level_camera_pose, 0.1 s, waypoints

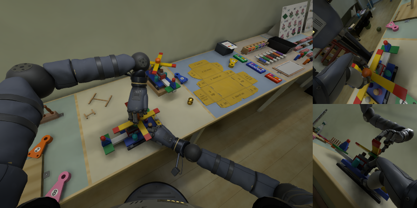R -42 589 268, -66 64 39, -55 -77 32, 12, tips 15 34 124, 24 61 126, 7 63 126, -10 40 66, -22 39 59. L -87 462 302, -1 100 -1, 11 1 99, 24, tips 15 -27 124, 23 -66 125, 5 -66 125, -10 -43 56, -22 -42 51. Base. Head 0 52. Camera 621, 0 78 62, 100 0 0
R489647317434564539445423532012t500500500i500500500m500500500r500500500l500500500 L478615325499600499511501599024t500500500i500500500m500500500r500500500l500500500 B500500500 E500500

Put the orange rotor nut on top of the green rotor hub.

R489649317435565538443424533000i499497499m499493498l501500500 L478615325499600499511501599032t500504500i500495500m500495500r500501501l500501501 E500499
